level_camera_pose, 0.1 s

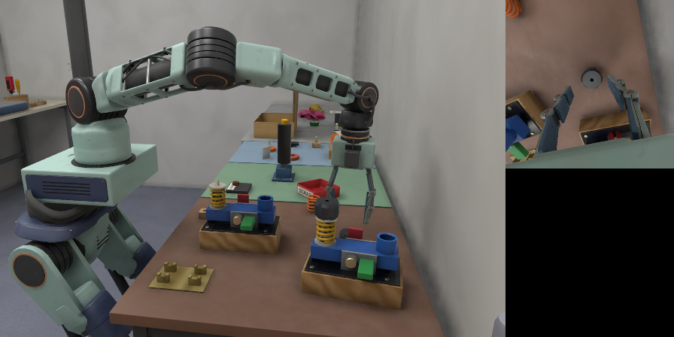R 230 399 929, -1 100 0, 95 1 -30, 71. Base. Camera 483, 0 29 96, 100 1 0
R558600482499600500595501470071 B500500500

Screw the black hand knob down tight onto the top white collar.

R558600482500600500596500471071
